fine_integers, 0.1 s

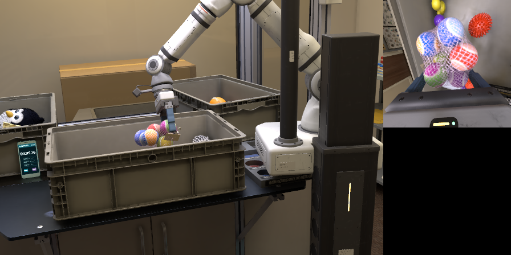R 30 519 196, -44 -11 -89, 87 21 -45, 97. Base. Camera -1403 472 626, 96 -2 -28, -3 -100 -5
2991,51939,19604,-17292,-22119,5341,9711,0,0,0

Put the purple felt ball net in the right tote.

6480,50136,23832,-17118,-22290,5375,8769,5,3,0
